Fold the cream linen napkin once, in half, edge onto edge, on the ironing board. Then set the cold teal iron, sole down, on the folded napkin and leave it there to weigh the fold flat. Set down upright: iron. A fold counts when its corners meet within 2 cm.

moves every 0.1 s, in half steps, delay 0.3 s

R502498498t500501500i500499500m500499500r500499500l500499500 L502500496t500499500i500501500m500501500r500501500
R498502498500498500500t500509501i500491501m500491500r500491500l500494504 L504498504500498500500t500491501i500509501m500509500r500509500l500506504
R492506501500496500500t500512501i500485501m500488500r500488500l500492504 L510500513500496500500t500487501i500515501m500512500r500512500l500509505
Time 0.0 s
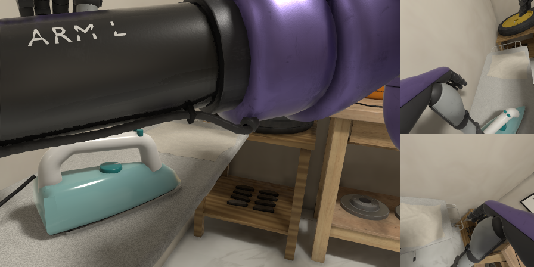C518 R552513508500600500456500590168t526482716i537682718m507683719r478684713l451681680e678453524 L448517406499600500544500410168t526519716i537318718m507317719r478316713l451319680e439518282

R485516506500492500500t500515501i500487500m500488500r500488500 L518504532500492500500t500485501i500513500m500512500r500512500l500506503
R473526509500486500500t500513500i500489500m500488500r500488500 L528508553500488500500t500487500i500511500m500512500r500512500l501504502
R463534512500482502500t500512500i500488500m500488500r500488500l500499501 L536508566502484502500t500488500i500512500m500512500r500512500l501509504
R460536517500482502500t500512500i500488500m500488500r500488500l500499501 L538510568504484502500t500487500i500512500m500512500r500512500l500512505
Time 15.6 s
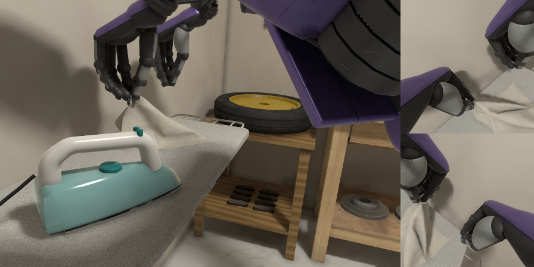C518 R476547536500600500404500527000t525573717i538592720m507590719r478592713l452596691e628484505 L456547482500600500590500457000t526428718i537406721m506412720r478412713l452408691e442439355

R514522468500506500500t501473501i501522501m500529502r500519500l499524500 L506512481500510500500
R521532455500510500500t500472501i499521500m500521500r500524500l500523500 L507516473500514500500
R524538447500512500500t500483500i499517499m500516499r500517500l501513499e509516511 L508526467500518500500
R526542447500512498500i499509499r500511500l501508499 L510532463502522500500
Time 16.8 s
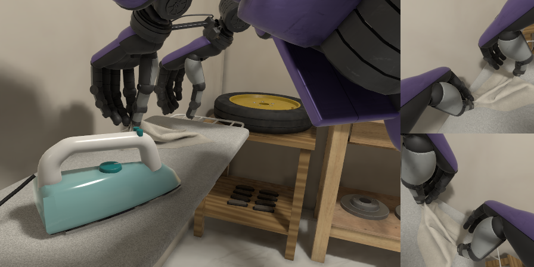C518 R486567514498600501411497546057t526540718i536623720m507623719r478624713l452628691e640486515 L459562469500600500573500432000t526428718i537406721m506412720r478412713l452408691e434452337

R502498498
L504498498
hold
L502498498
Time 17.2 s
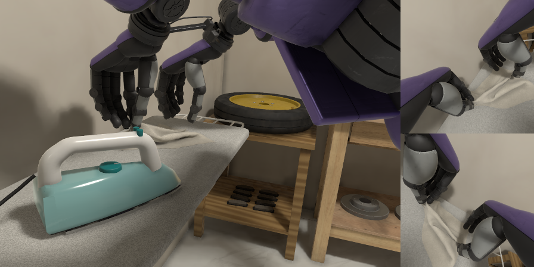C518 R487569511500600500412500548057t526540718i536623720m507623719r478624713l452628691e640488515 L460563468501600500571499430000t526428718i537406721m506412720r478412713l452408691e433454334

hold
hold
hold
hold
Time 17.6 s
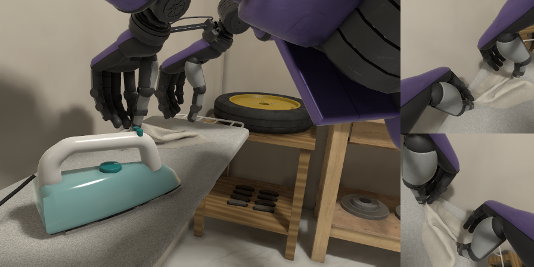C518 R487569511500600500412500548057t526540718i536623720m507623719r478624713l452628691e639488514 L460563468501600500572499430000t526428718i537406721m506412720r478412713l452408691e433454335

hold
hold
hold
hold
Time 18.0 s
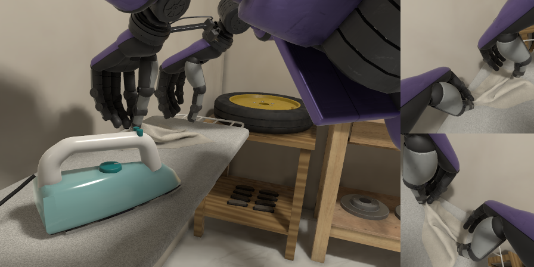C518 R488569511500600500412500548057t526540718i536623720m507623719r478624713l452628691e639488514 L460563468501600499572499430000t526428718i537406721m506412720r478412713l452408691e433454335

hold
hold
hold
hold
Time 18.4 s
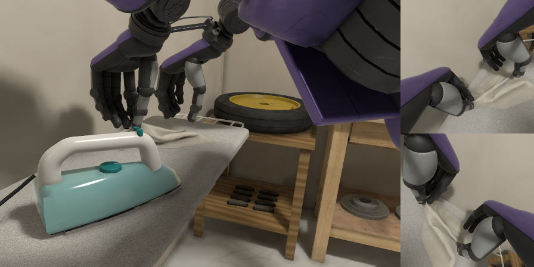C518 R488569511500600500412500547057t526540718i536623720m507623719r478624713l452628691e639488514 L460563468501600499572499430000t526428718i537406721m506412720r478412713l452408691e433454335

hold
hold
hold
hold
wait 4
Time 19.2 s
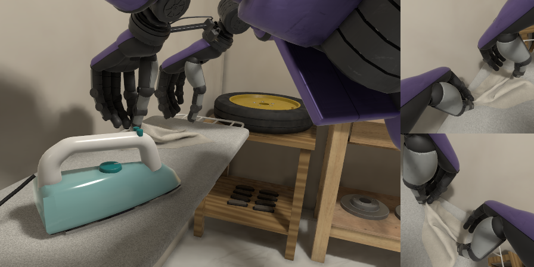C518 R487569511500600500412500547057t526540718i536623720m507623719r478624713l452628691e639488514 L460563468501600499572499430000t526428718i537406721m506412720r478412713l452408691e433454335

hold
hold
hold
hold
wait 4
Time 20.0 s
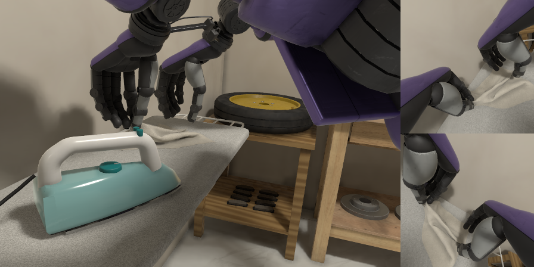C518 R487569511500600500412500547057t526540718i536623720m507623719r478624713l452628691e639488514 L460563468501600499572499430000t526428718i537406721m506412720r478412713l452408691e433454335

hold
R502508496
R501520494
R501532494
R500538496500500502500
R502534496
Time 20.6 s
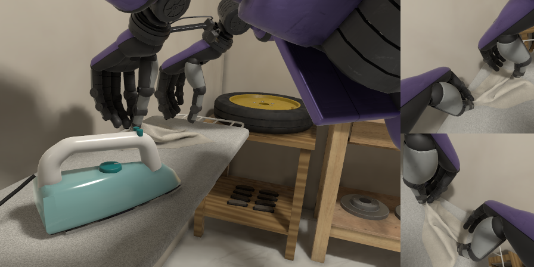C518 R488570511500600500412500548057t526540718i536623720m507623719r478624713l452628691e639489514 L460563468501600499572499430000t526428718i537406721m506412720r478412713l452408691e433454335

R504524496e494544497
R502510496
hold
hold
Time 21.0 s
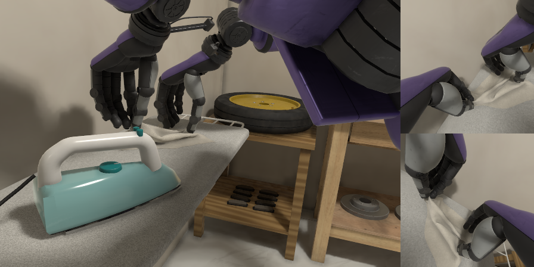C518 R487578510500600500412500547057t526540718i536623720m507623719r478624713l452628691e639494514 L460563468501600500572499430000t526428718i537406721m506412720r478412713l452408691e433454335

hold
hold
hold
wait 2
R502498498
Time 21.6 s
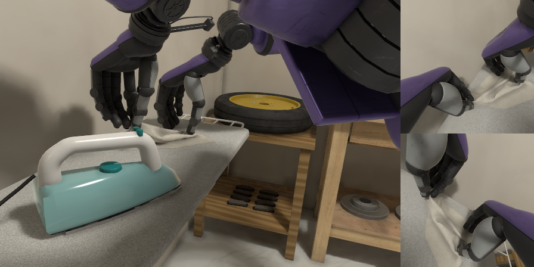C518 R487579510500600500412500548057t526540718i536623720m507623719r478624713l452628691e639496515 L460563468501600499572499430000t526428718i537406721m506412720r478412713l452408691e433454335

R502500498
R502502498
R502504498
R502502498
hold
R502502498
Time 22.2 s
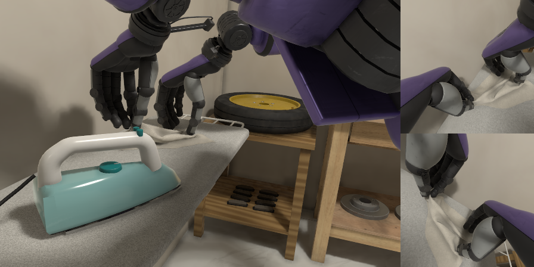C518 R487580510500600500412500548057t526540718i536623720m507623719r478624713l452628691e639496515 L460563468501600499572499430000t526428718i537406721m506412720r478412713l452408691e433454335

Rt501501500
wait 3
Rt501503500i500498500m500498500r500498500l500498500
Rt500506500i500495500m500495500r500495500l500495500
Ri500495500m500495500r500495500l500495500
Rt500506500i500494500m500495500r500495500l500495500
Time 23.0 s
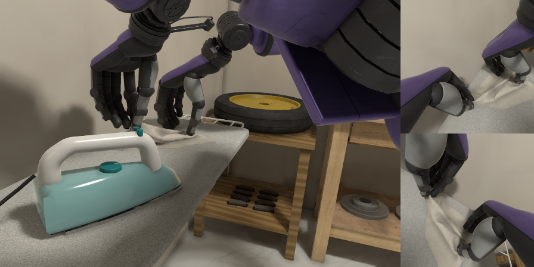C518 R487580510500600500412500547057t526540718i536623720m507623719r478624713l452628691e639497514 L460563468501600499572499430000t526428718i537406721m506412720r478412713l452408691e433454335

Rt500506500i500495500m500495500r500495500l500495500
Rt500506500i500494500m500495500r500495500l500495500
Rt500507499i500494500m500495500r500495500l500495500
Rt500508499i500494500m500495500r500495500l500495500
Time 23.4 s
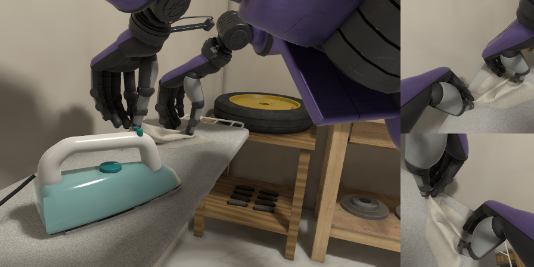C518 R487580510500600500412500548047t526544718i536617720m507617719r478618713l452622691e639497514 L460563468501600499572499430000t526428718i537406721m506412720r478412713l452408691e433454335

Ri500494500m500495500r500495500l500495500
Rt500505500i500494500m500495500r500495500l500495500
Rt500504500i500493499m500495500r500495500l500495500
Rt500504500i500493499m500495500r500495500l500496500
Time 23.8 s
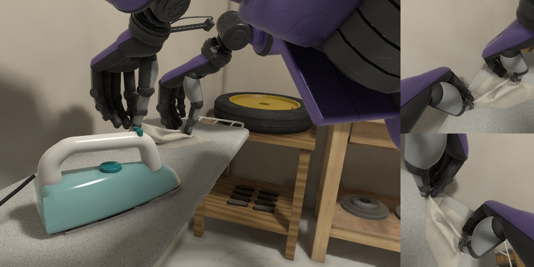C518 R487580510500600500412500548031t526552718i536609720m507610719r478611713l452614691e639497514 L460563468501600499572499430000t526428718i537406721m506412720r478412713l452408691e433454335

R502504498t500505500i500494500m500495500r500495500l500496500
Rt500505500i500496500m500495500r500495500l500496500
Rt500506500i500495500m500495500r500495500l500496500
Rt500507499i500495500m500495500r500494500l500496500
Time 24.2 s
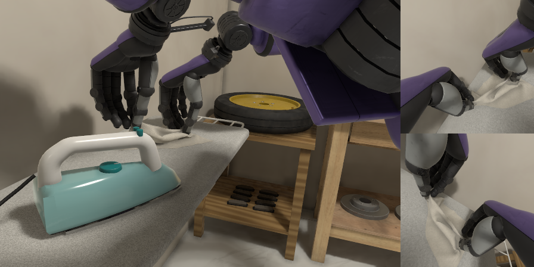C518 R487580510500600500412500548021t526556718i536602719m507604719r478605713l452609691e639497515 L460563468501600499572499430000t526428718i537406721m506412720r478412713l452408691e433454335

R502504498t500508499i500495500m500495500r500494500l500496500
R502502498t500508499i500494500m500495500r500494500l500495500
Ri500494500m500494500r500494500l500495500
R502502498t500505500i500494500m500494500r500494500l500495500
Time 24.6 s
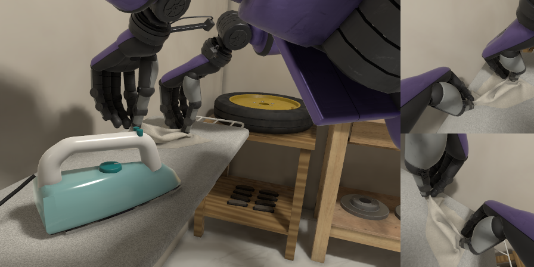C518 R487580510500600500412500548009t526561718i536595720m507597719r478597713l451603691e639497514 L460563468501600499572499430000t526428718i537406721m506412720r478412713l452408691e433454335

R504504498t500504500m500495499l500495500
Rt500506500l501495500
R502504498t500504499i500496499
Rt501514495i499490496m500496498l500498500
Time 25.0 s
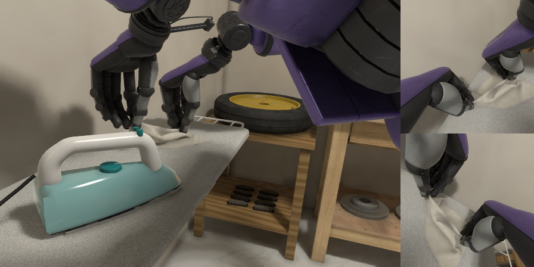C518 R487580510500600500412500548000t526567718i537590721m507589720r478589713l451596691e639497515 L460563468501600499572499430000t526428718i537406721m506412720r478412713l452408691e433454335

Rt503524491i498485494m501494497
Rt503529489i498482493m501493497
Rt503528490
hold
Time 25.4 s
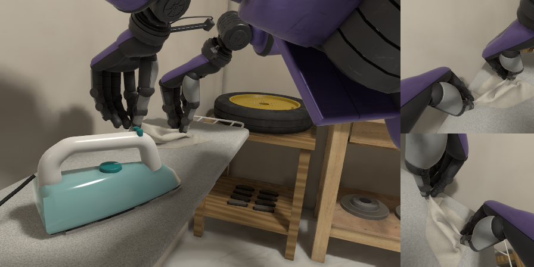C518 R487580510500600500412500548000t526569718i537591721m507586718r478588713l452592691e639497515 L460563468501600499572499430000t526428718i537406721m506412720r478412713l452408691e433454335

hold
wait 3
R502496500500498500500 L500496498500498500500
R502484504500496500500 L500492496500496502500
R501462508500492500500 L502484496500494502500
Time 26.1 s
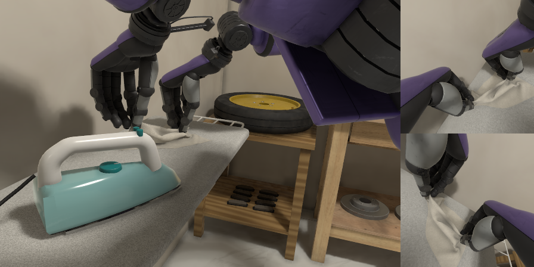C518 R487580510499600500412499547000t526569718i537591721m507586718r478588713l452592691e639497515 L460563468501600499572499430000t526428718i537406721m506412720r478412713l452408691e433454335

R499444512500488498500 L504478496500490500500
R494434517500486498500 L500472496500486500500
R488434520500486500500 L494468501500482502500
R482438522500486500500e480488484 L489464505498482502500
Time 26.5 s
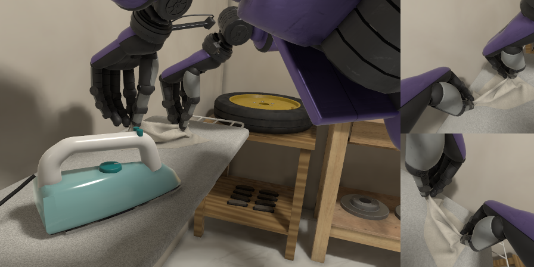C518 R487575512500600500410500543000t526569718i537591721m507586719r478588713l452592691e640496515 L460561468500600500574500433000t526428718i537406721m506412720r478412713l452408691e434453335

R475440525500488502500 L485462508498482500500
R467444528500490502500 L481462510498484500500
R463450526500492502500 L479466512498486502500
R465454528502494504500 L481474512498490502500
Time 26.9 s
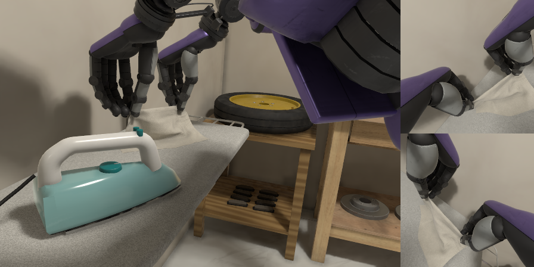C518 R484563516501600500406501533000t526569718i537591721m507586719r478588713l452592691e638490514 L458555469500600501582501442000t526428718i537406721m506412720r478412713l452408691e436448338

R469458526505494505500 L485480510500492500500
R478468517504496504500 L490486503
R487482510 L496492498500498502500
R497492506504500504500 L498496498
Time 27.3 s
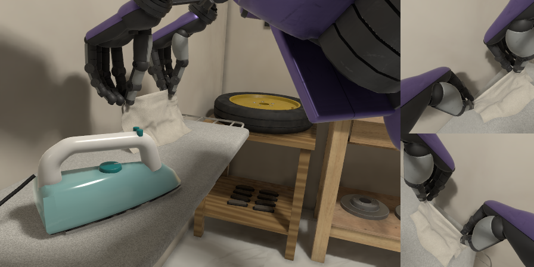C518 R476551522502600498403503525000t526569718i537591721m507586719r478588713l452592691e629487507 L454548472500600500588500452000t526428718i537406721m506412720r478412713l452408691e438443342

R502498504
R504500504502502504500
R504500500
hold
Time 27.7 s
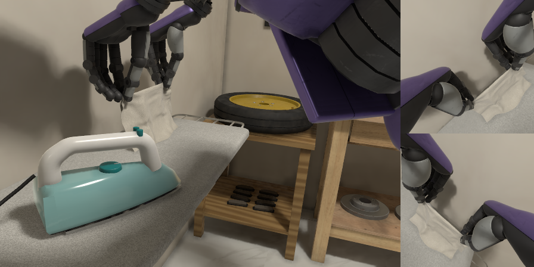C518 R472547525502600499403502522000t526569718i537591721m507586719r478588713l452592691e624485502 L453546473500600500589500454000t526427718i537405721m506412720r478412713l452408691e439442343

hold
hold
hold
hold
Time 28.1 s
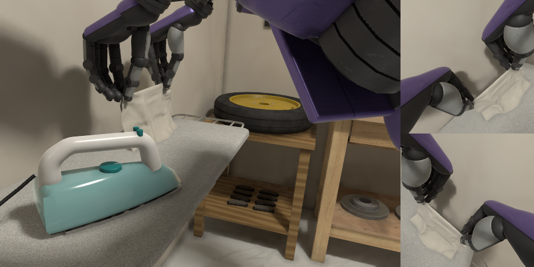C518 R472547525500600499403500523000t526569718i537591721m507586719r478588713l452592691e625486503 L453546473500600500589500454000t526427718i537405721m506412720r478412713l452408691e439442343

hold
hold
hold
hold
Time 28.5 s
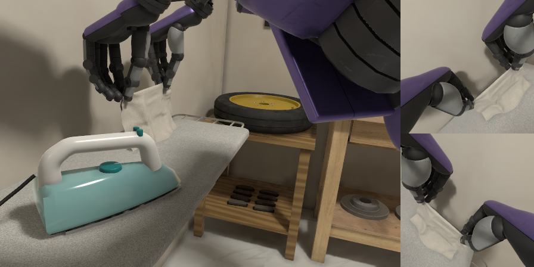C518 R472547525500600499403500523000t526569718i537591721m507586719r478588713l452592691e625486503 L453546473500600500589500454000t526427718i537405721m506412720r478412713l452408691e439442343

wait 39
R510506499502500502500 L507508493500500502500
R518516496503502506500 L515518490503500506500
R531534492503502510500e545536541 L528536485503500510500e499510542
R543546489504500514500e563544553 L540548479505500511500
R552554484504500516500e577554557 L548556476506500513500
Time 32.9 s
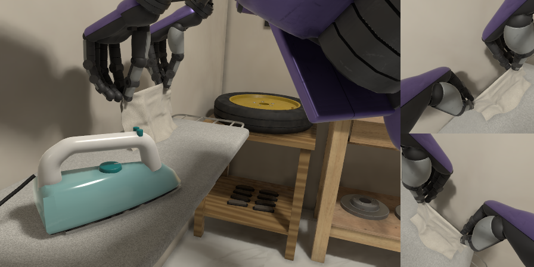C518 R472547525500600500403500523000t526569718i537591721m507586719r478588713l452592691e626486504 L453547473499600501589501454000t526427718i537405721m506412720r478412713l452408691e439442344

R558556483502500516500e581560553 L553558474506500515500
R562556481502498518500 L559554473506500519500
R566552480502498520500 L563552472507500521500
R570552478500498518500 L567550470506500519500
